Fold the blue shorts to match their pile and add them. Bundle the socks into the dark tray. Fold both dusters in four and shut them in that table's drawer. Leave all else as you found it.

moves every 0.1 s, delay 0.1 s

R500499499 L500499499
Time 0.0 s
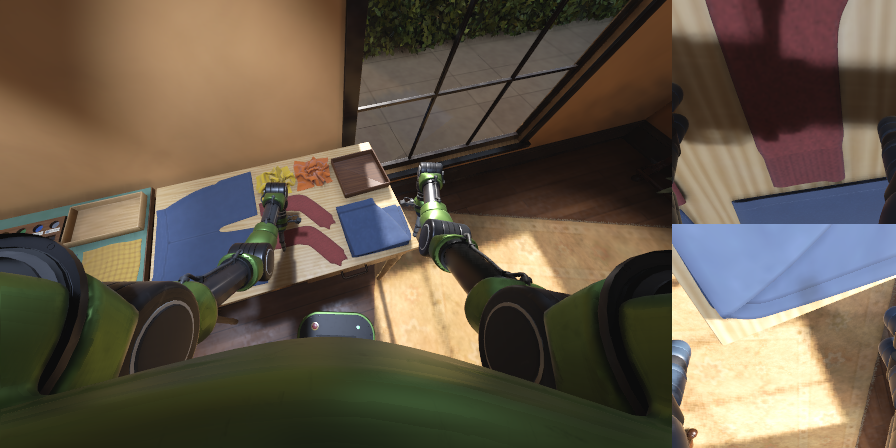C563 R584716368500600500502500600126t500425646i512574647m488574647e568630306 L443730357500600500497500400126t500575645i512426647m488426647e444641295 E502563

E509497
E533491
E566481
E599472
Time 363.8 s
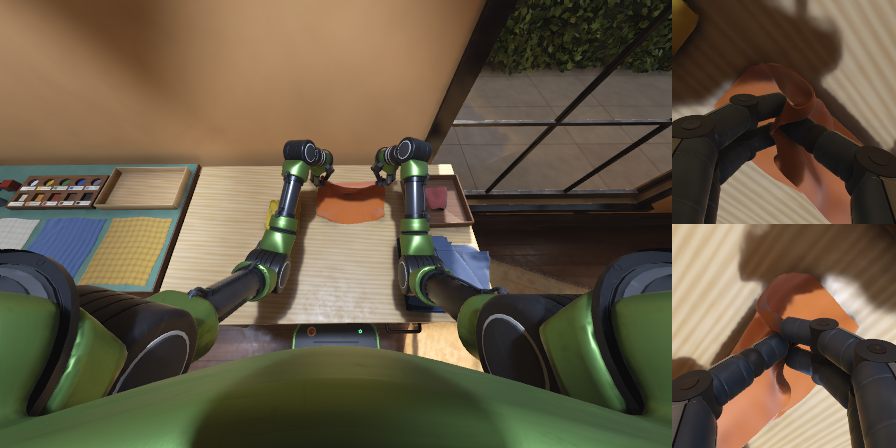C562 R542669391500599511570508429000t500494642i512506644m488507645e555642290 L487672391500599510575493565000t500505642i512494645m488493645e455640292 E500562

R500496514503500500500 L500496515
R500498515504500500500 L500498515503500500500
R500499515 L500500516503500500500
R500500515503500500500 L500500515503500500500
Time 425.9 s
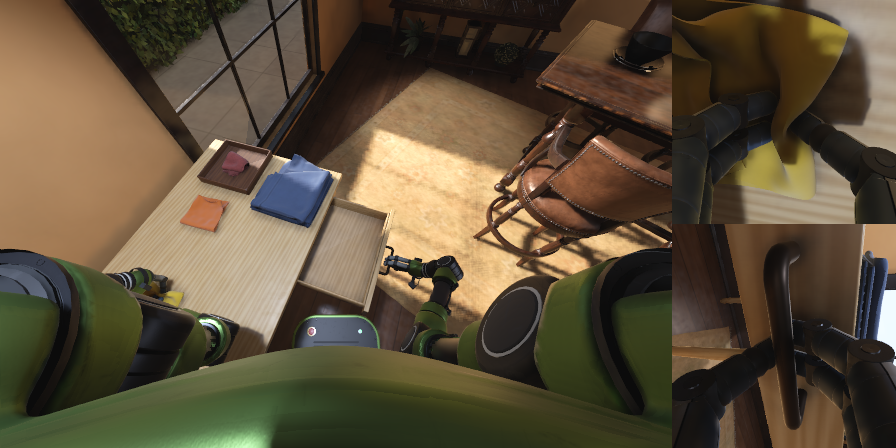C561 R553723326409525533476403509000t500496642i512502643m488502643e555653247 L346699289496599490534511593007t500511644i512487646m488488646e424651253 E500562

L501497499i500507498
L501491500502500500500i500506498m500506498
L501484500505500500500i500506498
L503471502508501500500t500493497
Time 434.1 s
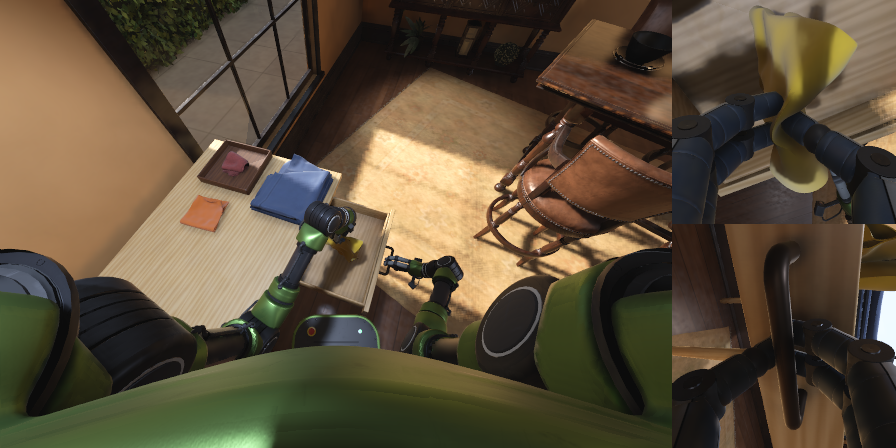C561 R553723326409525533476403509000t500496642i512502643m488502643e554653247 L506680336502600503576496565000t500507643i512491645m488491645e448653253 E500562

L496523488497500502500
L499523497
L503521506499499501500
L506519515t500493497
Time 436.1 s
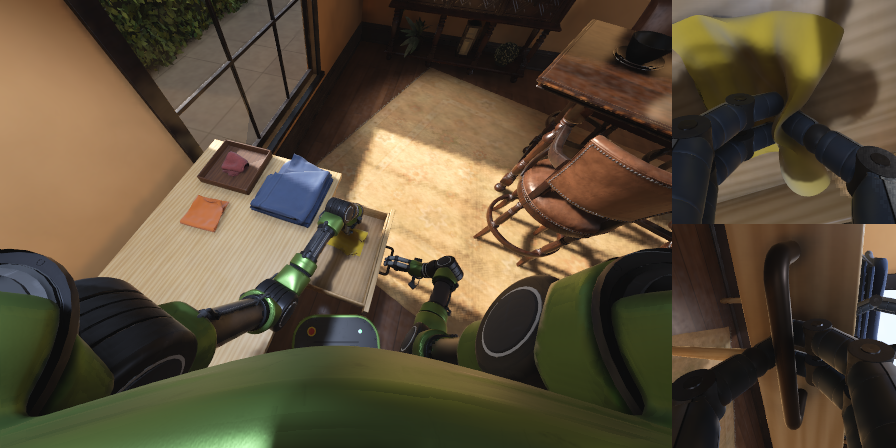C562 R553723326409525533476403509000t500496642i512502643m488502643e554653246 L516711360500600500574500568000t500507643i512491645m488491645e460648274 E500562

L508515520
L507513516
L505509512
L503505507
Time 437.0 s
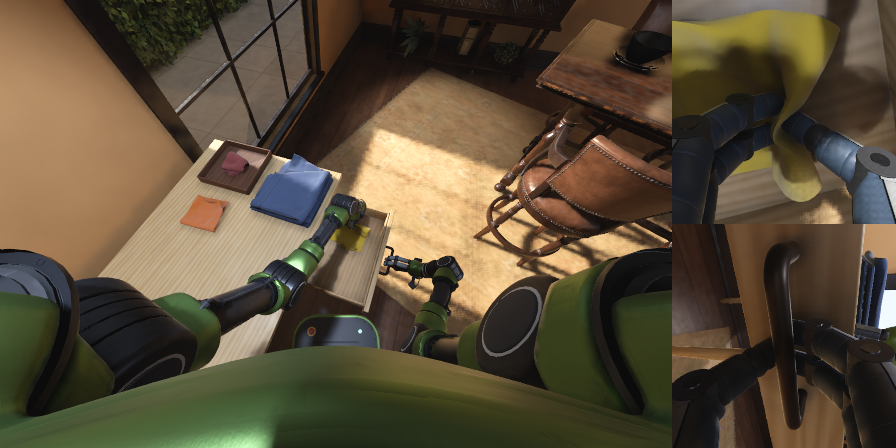C562 R553723326409525533476403509000t500496642i512502643m488502643e554653246 L519719369500600500573500568000t500507643i512491645m488491645e465643284 E500562

L501502501t500513502i500489501m500488501
L501501501t500522502i500481501m500481501
L501501501t500522503i500481502m500481502
L501500500t500514501
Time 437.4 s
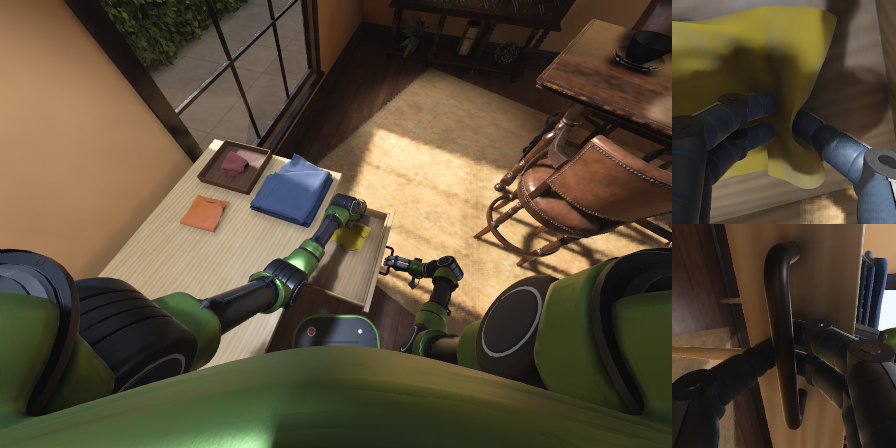C562 R553723326409525533476403509000t500496642i512502643m488502643e554653246 L520719370500600500573500568016t500517644i512484646m488483646e466642285 E500562

L501499500i500494500
L501498500
L501497500
L502497501
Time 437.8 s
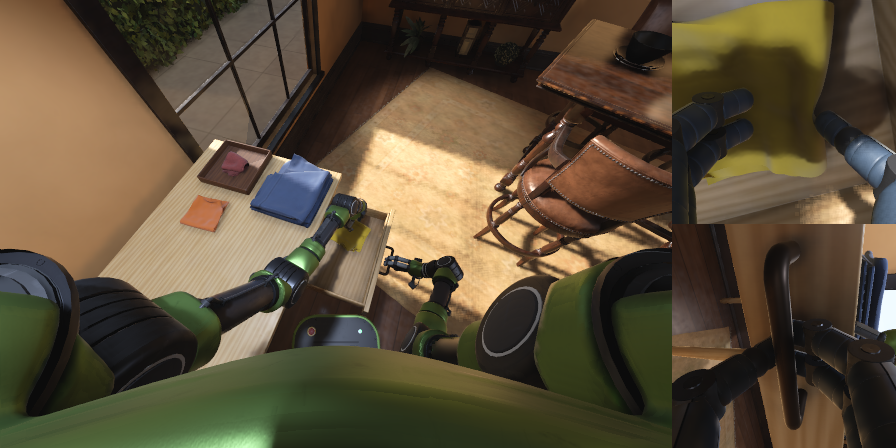C562 R553723326409525533476403509000t500496642i512502643m488502643e554653246 L520719370500600500573500568042t500530645i512471647m488471647e466642285 E500562

hold
L501497501
L501493501
L501487501
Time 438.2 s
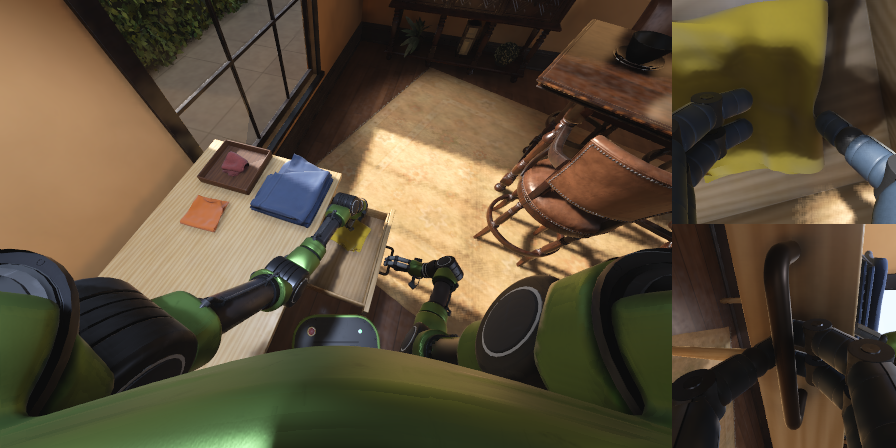C562 R553723326409525533476403509000t500496642i512502643m488502643e554653246 L521719371500600500573500568042t500530645i512471647m488471647e467642286 E500562

L500479500
L500474499
L499471499
L498471497501500500500
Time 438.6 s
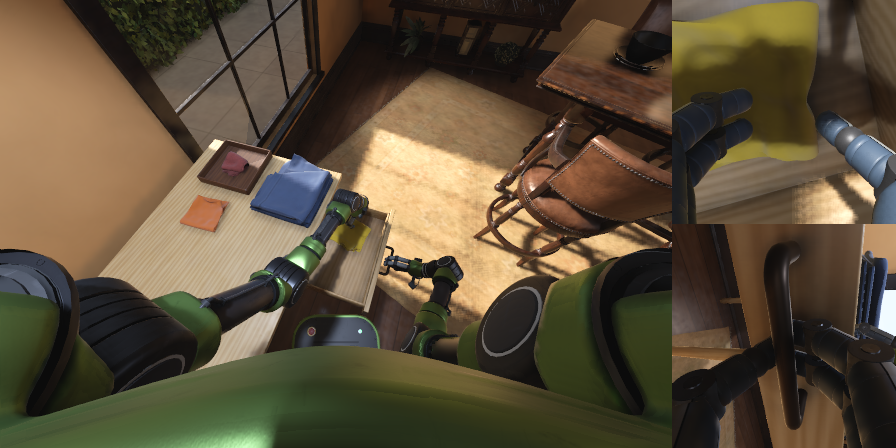C562 R553723326409525533476403509000t500496642i512502643m488502643e554653246 L521713371500600500573500568042t500530645i512471646m488471647e466642285 E500562

L495472495
L493472493501500499500
L491472491501501499500
L489473488501501499500
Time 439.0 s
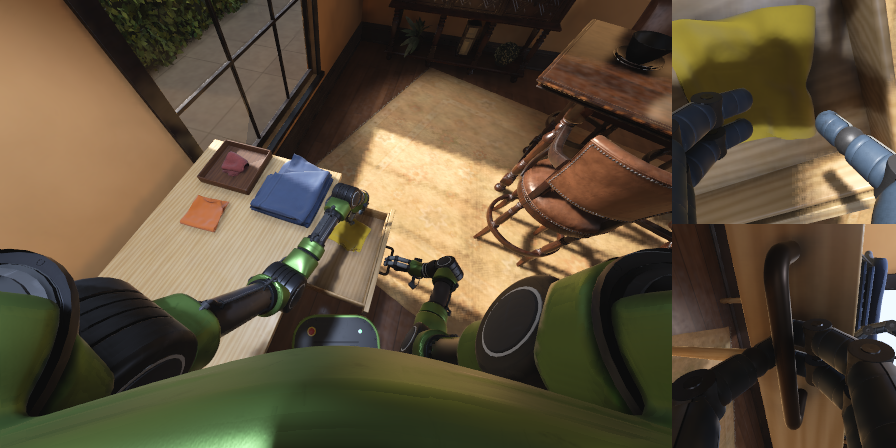C562 R553723326409525533476403509000t500496642i512502643m488502643e554653246 L520703370500600501573499568042t500530645i512471646m488471647e464644282 E500562

L487474485
L485476484501501500500
L486479485
L488484487
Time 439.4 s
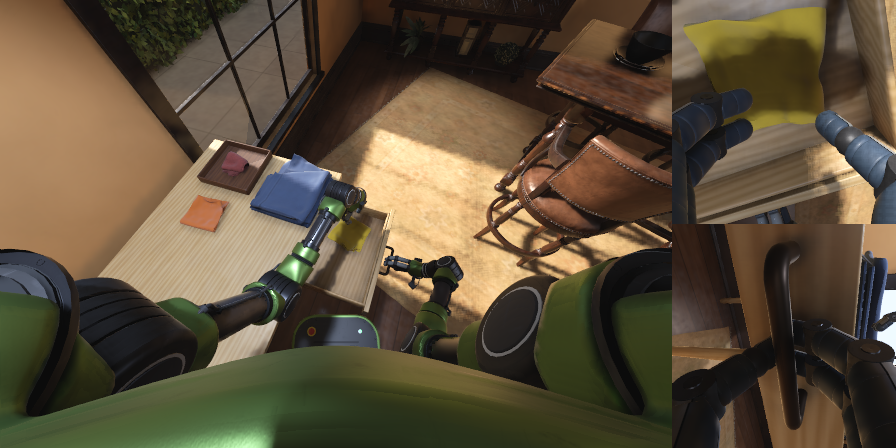C562 R553723326409525533476403509000t500496642i512502643m488502643e554653246 L516695366501600502574497568043t500530645i512471646m488471647e461646277 E500562

L492490492500500500500
hold
L499498498
hold
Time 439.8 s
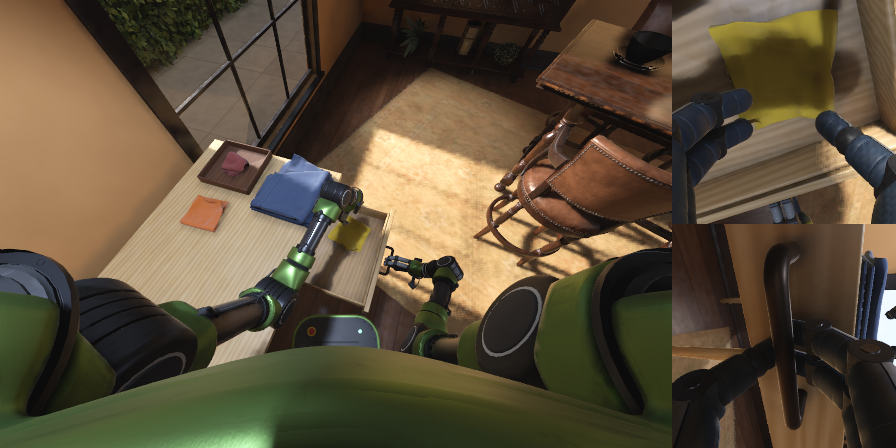C562 R553723326409525533476403509000t500496642i512502643m488502643e554653247 L513691363502600503574497567043t500530645i512471646m488471647e459648274 E500562

hold
hold
L494492494501500499500
L487484487
L476474479502499499500
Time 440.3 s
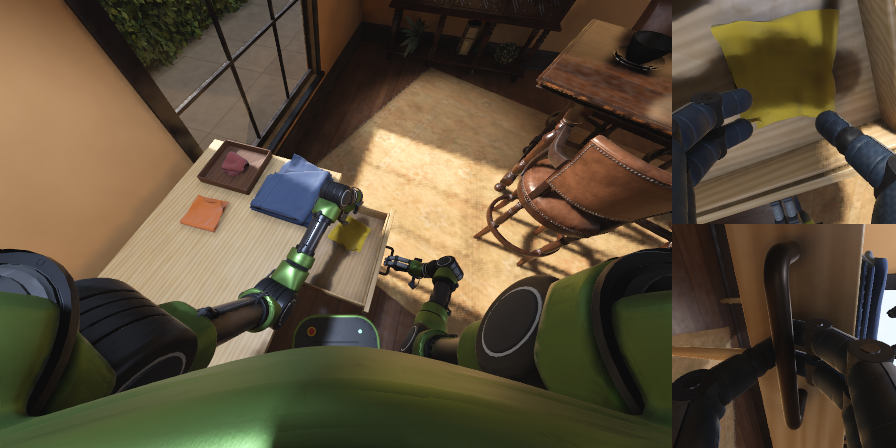C562 R553723326409525533476403509000t500496642i512502643m488502643e554653246 L512689362502600503574496567043t500530645i512471646m488471647e459648273 E500562

L467467473502499499500
L461466471503499499500
L458470472502499499500
L457480475502498500500
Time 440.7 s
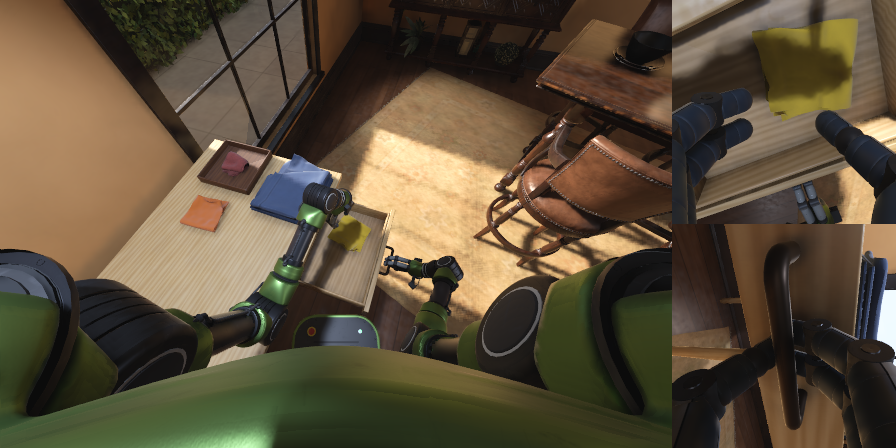C562 R553723326409525533476403509000t500496642i512502643m488502643e554653247 L502679354503600507573493568043t500530645i512471646m488471647e453651265 E500562

L456488478501497500500
L453494481501496501500
L450497484501495501500
L446498486500495501500
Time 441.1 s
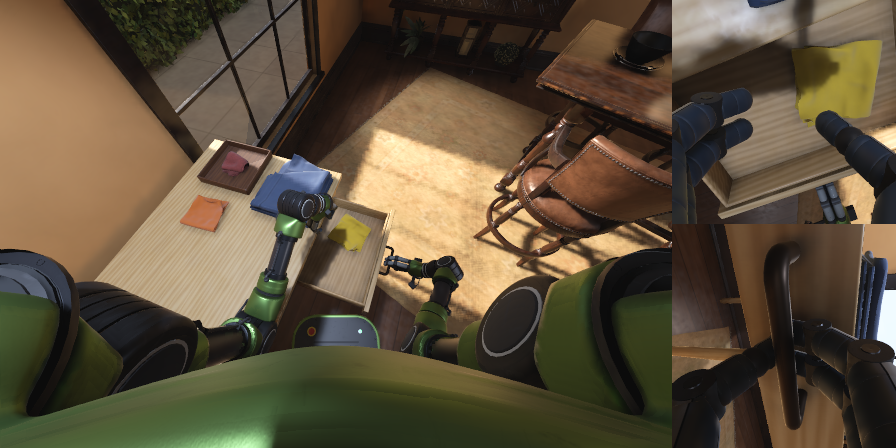C561 R553723326409525533476403509000t500496642i512502643m488502643e554653247 L486675347503600509571491570043t500530645i512471646m488471647e447653255 E500562

L443499487500495501500
L441499489500495501500
L440499490501494502500
L440498493501494502500
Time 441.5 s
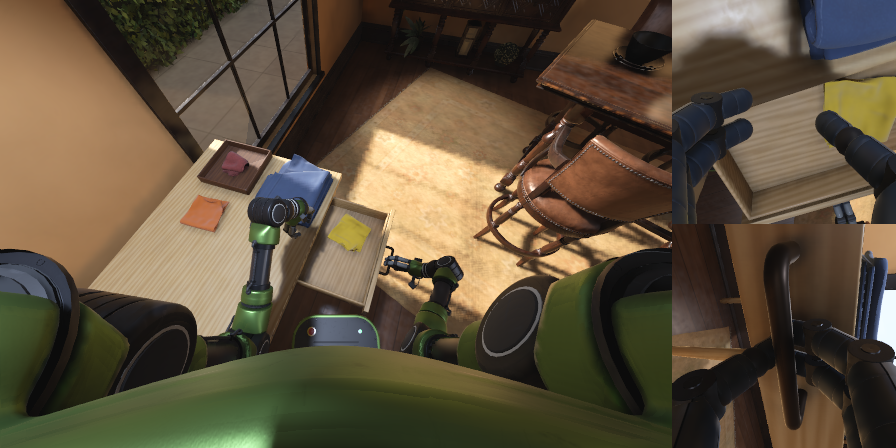C561 R553723326409525533476403509000t500496642i512502643m488502643e554653247 L467675343502600509566492575043t500530645i512471646m488471647e444653246 E500562

L439499494501494502500
L439499497500495502500
L440500499500495502500
L441499502500495501500
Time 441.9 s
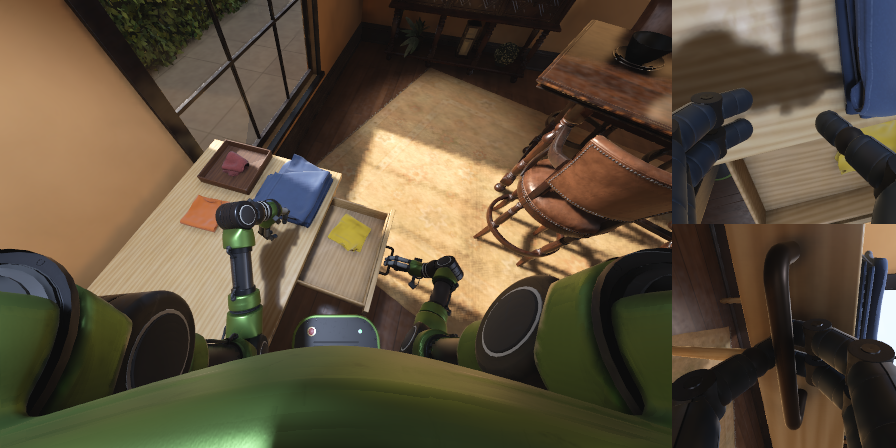C561 R553723326409525533476403509000t500496642i512502643m488502643e554653247 L446674342500599510561492579043t500530645i512471646m488471647e445653242 E500562

L442499504500494501500
L443499506500493501500
L443501507499492500500
L443501509499492500500
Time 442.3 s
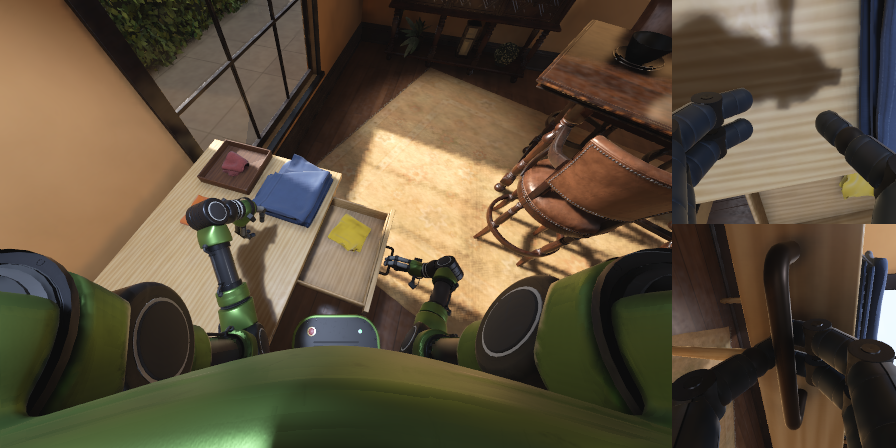C561 R553723326409525533476403509000t500496642i512502643m488502643e554653247 L426674343499599510555492583043t500530645i512471646m488471647e445653247 E500562

L442502510499492499500
L441503511499492499500
L440504511499492499500
L441506511499492500500
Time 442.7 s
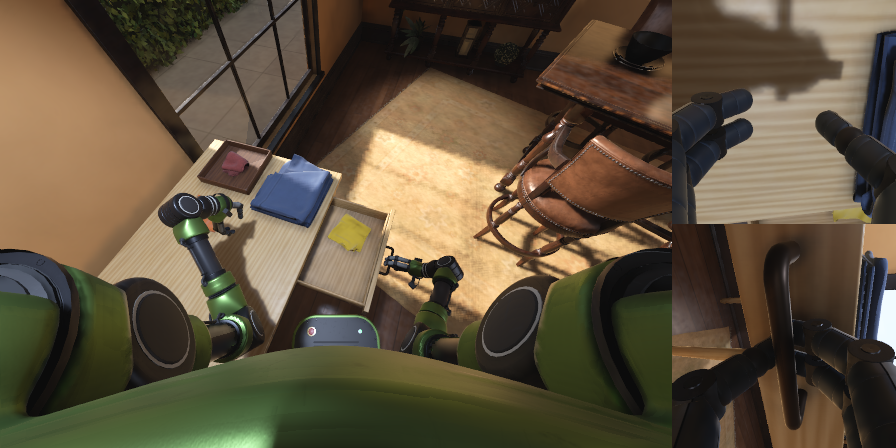C561 R553723326409525533476403509000t500496642i512502643m488502643e554653247 L406676347500600509547492588043t500530645i512471646m488471647e439652256 E500562

L442507512499492500500
L443508513499492500500
L444508513499491499500
L446510514499491499500
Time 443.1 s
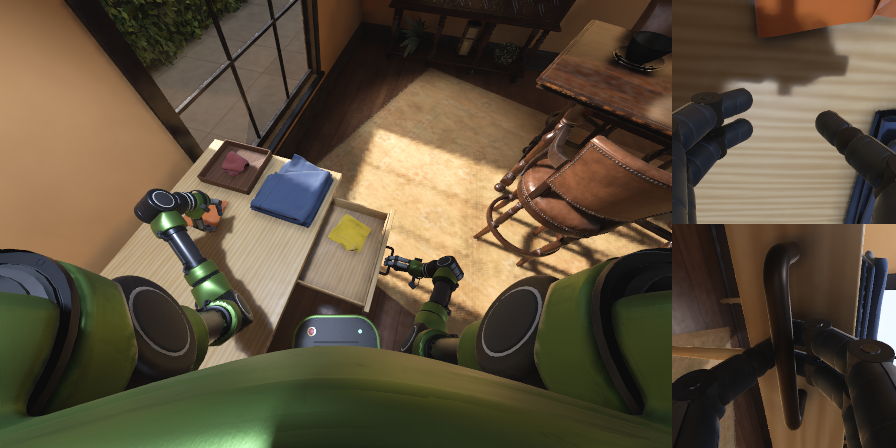C562 R553723326409525533476403509000t500496642i512502643m488502643e554653247 L386678352501600507538493592043t500530645i512471646m488471647e431650265 E500562

L448511514500492499500
L451513514500493500500
L455515513500493500500
L464517511
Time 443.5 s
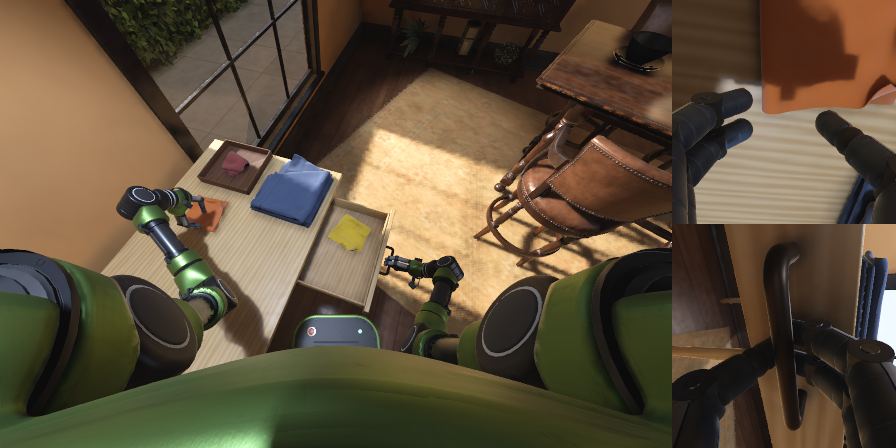C562 R553723326409525533476403509000t500496642i512502643m488502643e555653247 L368683357502600506529494595043t500530645i512471646m488471647e420646273 E500562

L474518508
L486513505
hold
L499501499
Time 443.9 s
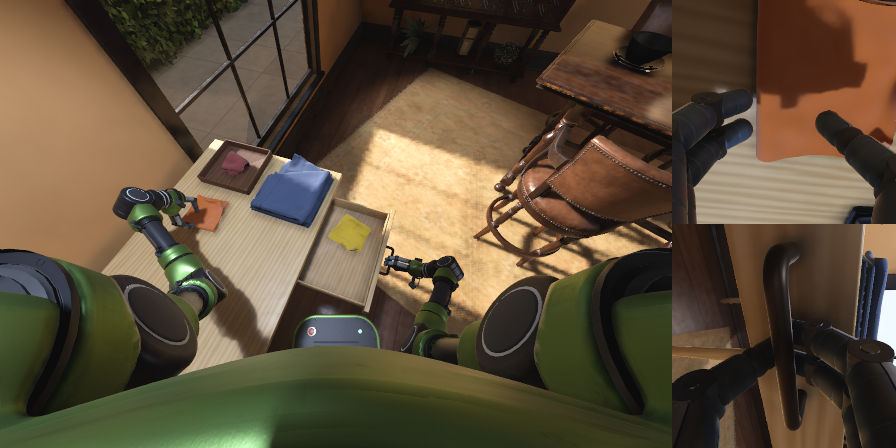C562 R553723326409525533476403509000t500496642i512502643m488502643e555653246 L359689360502600506526494596043t500530645i512471646m488471647e414642278 E500562

hold
hold
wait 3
L502499499
hold
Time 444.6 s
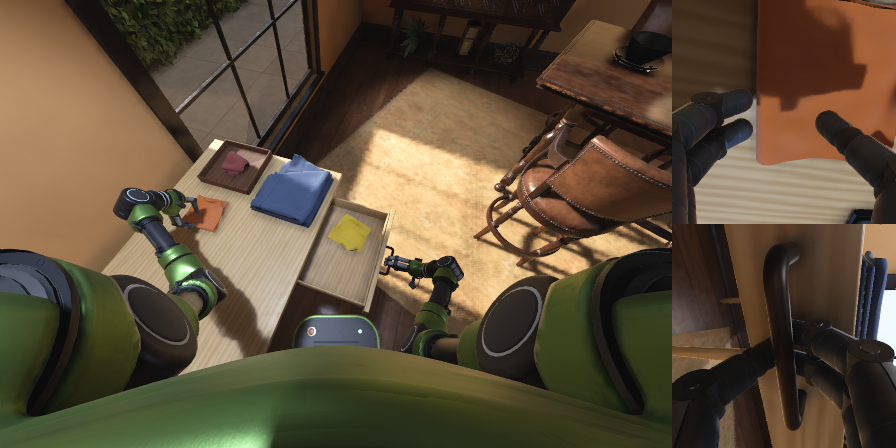C562 R553723326409525533476403509000t500496642i512502643m488502643e555653246 L359689360502600506526494596043t500530645i512471646m488471647e414642278 E500562

hold
hold
L500501499
L500504499
L499508499
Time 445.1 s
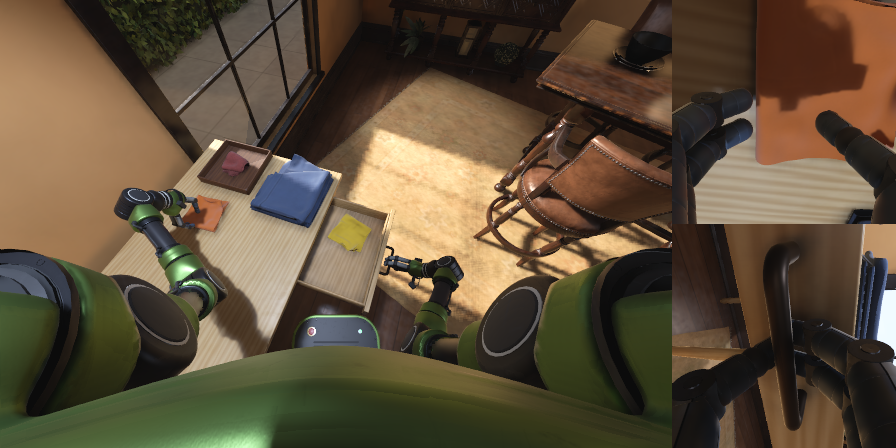C562 R553723326409525533476403509000t500496642i512502643m488502643e555653246 L359689360502600506526494596043t500530645i512471646m488471647e414642278 E500562

L499511498
L499513498
L499514498
L499514499
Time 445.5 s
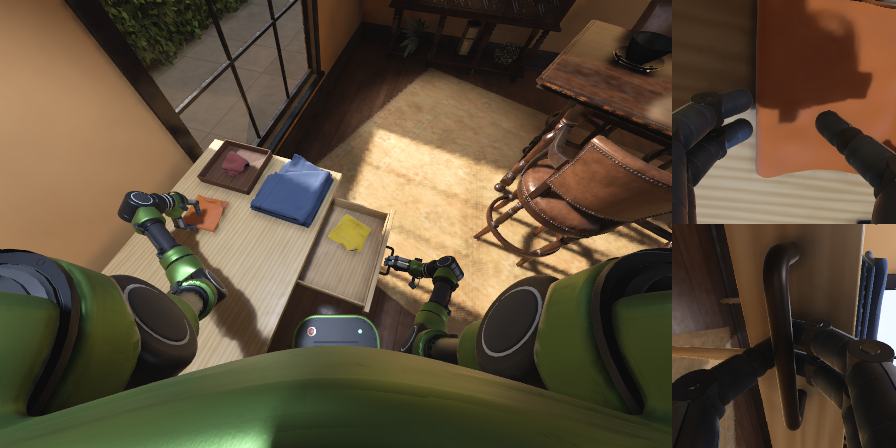C562 R553723326409525533476403509000t500496642i512502643m488502643e555653246 L359693360502600506526494596043t500530645i512471646m488471647e414642278 E500562

L500514499
L500512499
L501509498
L500505499
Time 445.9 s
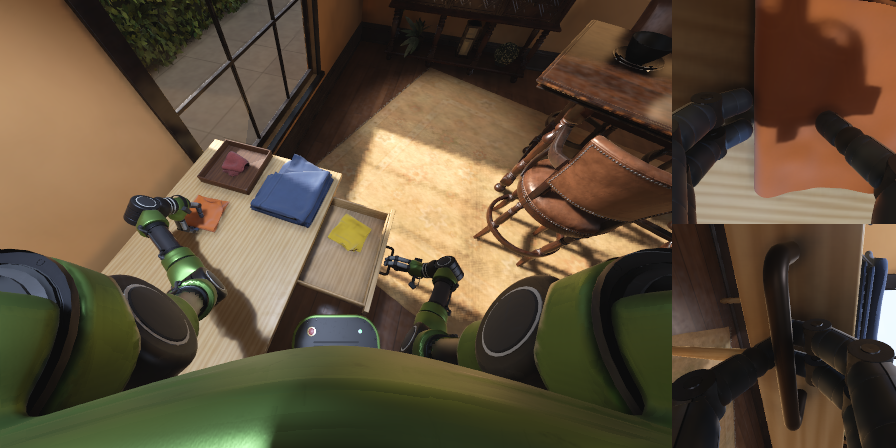C562 R553723326409525533476403509000t500496642i512502643m488502643e555653246 L358698360502600506526494596043t500530645i512471646m488471647e414642278 E500562

Lt500498500i500502500m500502500
Lt500497500i500503500m500503500
L501500500t500493499i500506499m500506499
L501500501501500500500t500489497i500509498m500510498
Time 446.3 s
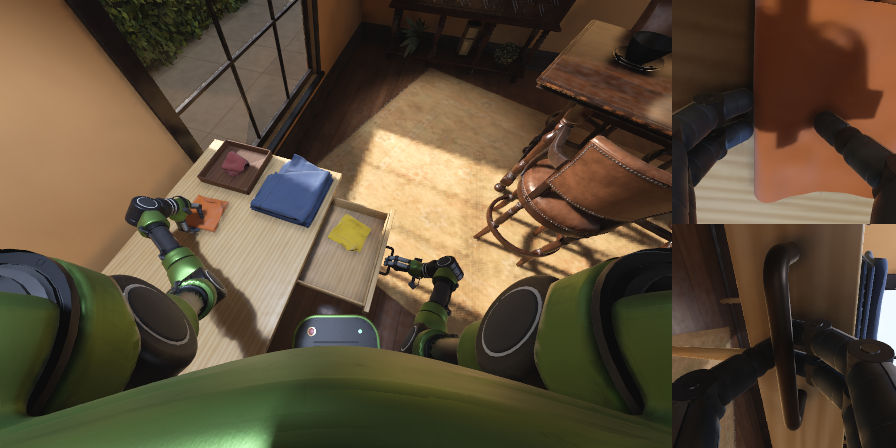C561 R553723326409525533476403509000t500496642i512502643m488502643e554653247 L358699360502600506526494596039t500529645i512472646m488472647e414642278 E500562

L502500502t500487496i500510497m500512497
L501499501502500500500t500489497i500509498m500510498
L501498501t500492499i500507499m500508499
L501498501i500505499m500506499
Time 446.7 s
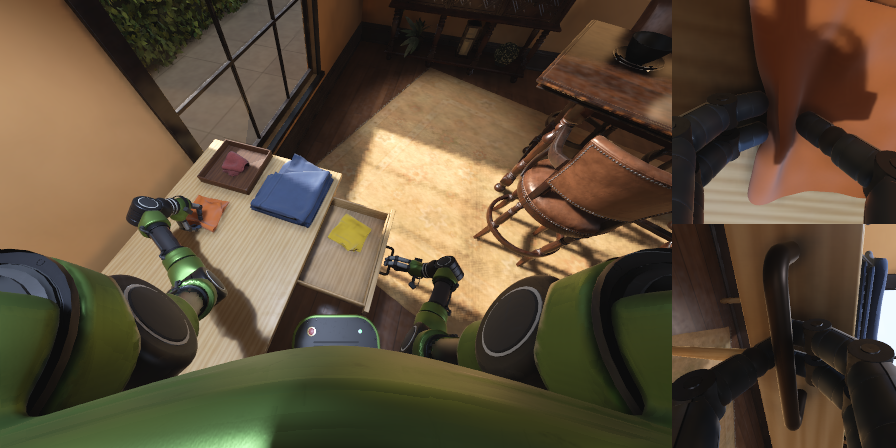C562 R553723326409525533476403509000t500496642i512502643m488502643e555653246 L359700360502600507526493596016t500516642i512483644m488483644e414642278 E500562

L501499501501500499500t500496500i500505500m500505500
L501499501t500496499i500505499m500505499
L501499501t500496499i500505500
L501499501501500500500t500496499i500505500m500505499
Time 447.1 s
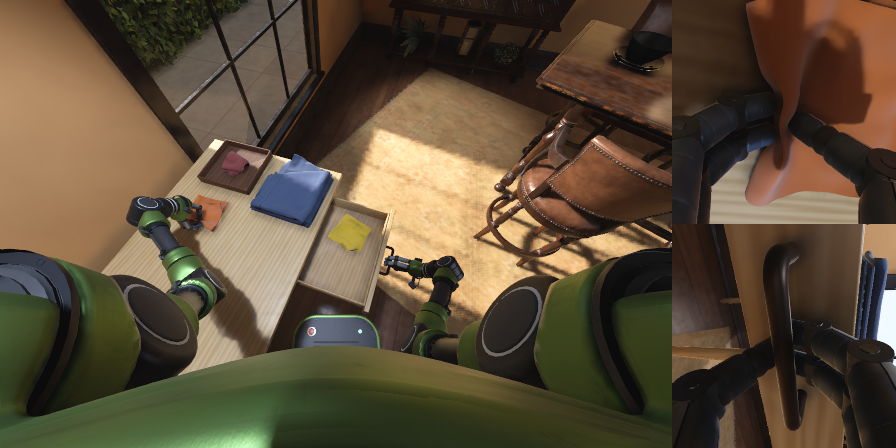C562 R553723326409525533476403509000t500496642i512502643m488502643e555653246 L359700361503600508526492596006t500511642i512488644m488489644e414642278 E500562

L502499501t500497500i500503500m500503500
L501499501501500500500t500499501i500501501m500502501
L501499500t500501502i500500501m500500501
Lt500502502i500499501m500499501
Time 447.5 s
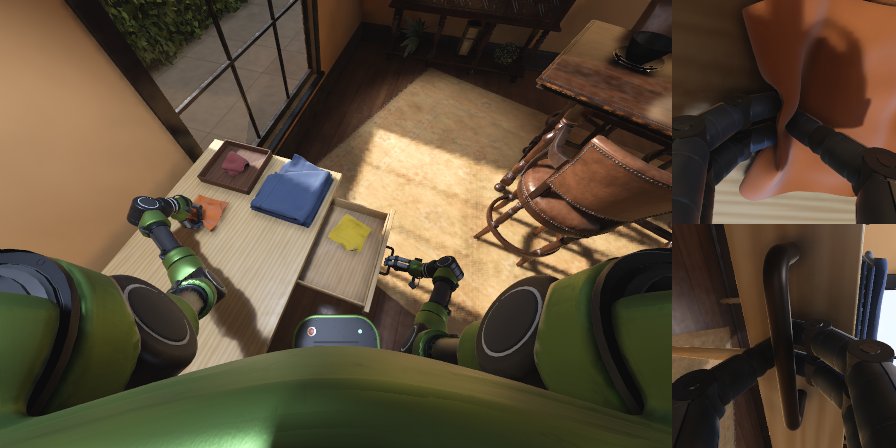C562 R553723326409525533476403509000t500496642i512502643m488502643e555653247 L359699362503600509526491596003t500510642i512489645m488490644e414642278 E500562

Lt500502502
Lm500499501
Lt500502501i500499501
hold
Lt500502501
Lt500502501
hold
Lt500498499i500503499m500503499
L501498499t500493497i500507498m500507498
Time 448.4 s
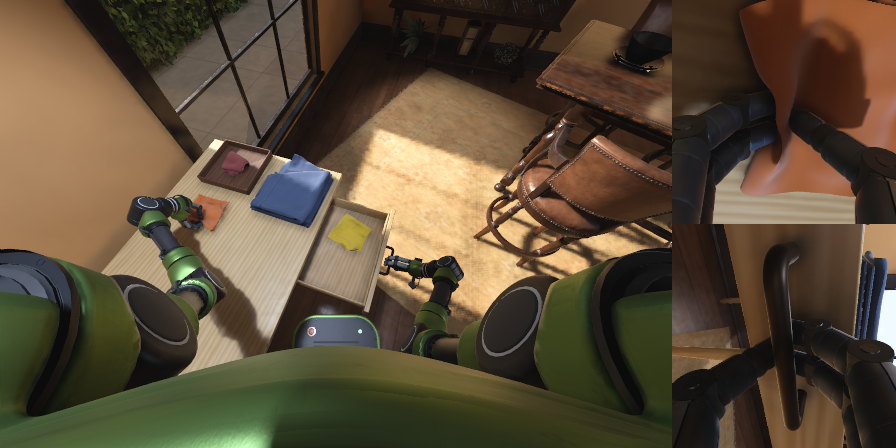C562 R553723326409525533476403509000t500496642i512502643m488502643e555653247 L359699362503600509526491596007t500512644i512488646m488489646e414642278 E500562

Lt500490496i500509497m500509497
L500497499
L500492498499500501500t500492497
L499484496498500502500i500506498m500507498
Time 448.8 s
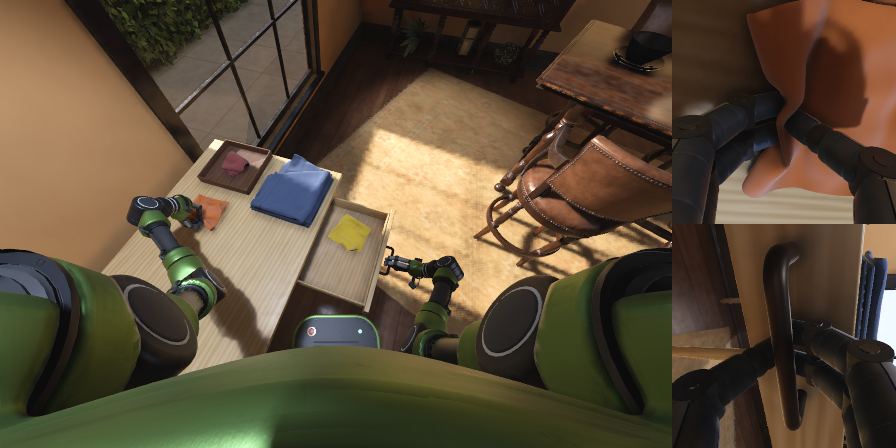C562 R553723326409525533476403509000t500496642i512502643m488502643e555653247 L359699362503600509526491596000t500509643i512492645m488492645e414642278 E500562

L500472494496500503500
L500461491495501504500
L503452488498502505500i500507497m500507497
L506448484501503505500t500492496
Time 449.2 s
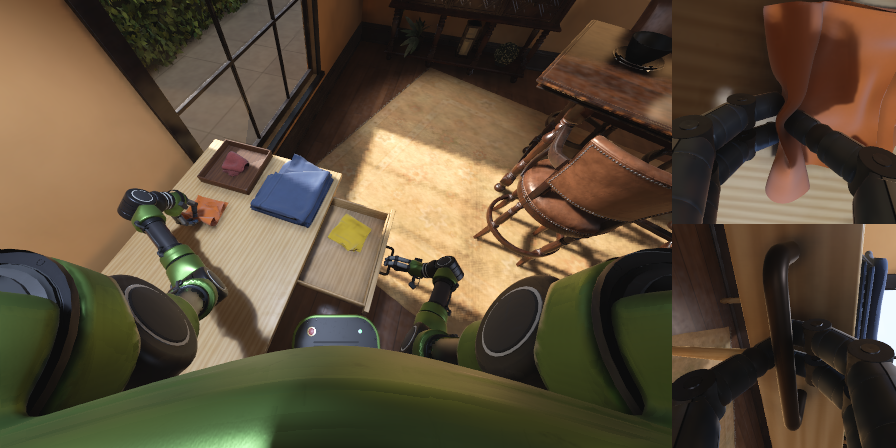C562 R553723326409525533476403509000t500496642i512501643m488501643e555653246 L359689360499600505527496596000t500509643i512492645m488492645e414642278 E500562

L511449482504503505500
L514451481504503504500m500507497
L519460482504504503500
L523469484504505503500
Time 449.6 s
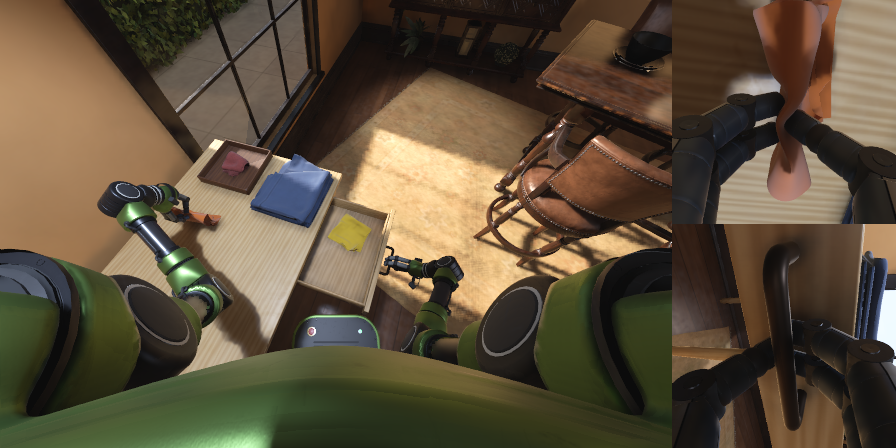C562 R553723326409525533476403509000t500496642i512501643m488501643e555653247 L362672354493599509531493595000t500509643i512492645m488493645e418645274 E500562

L530478486503506502500
L536483486503506501500
L542486485503506501500
L547488483503507501500
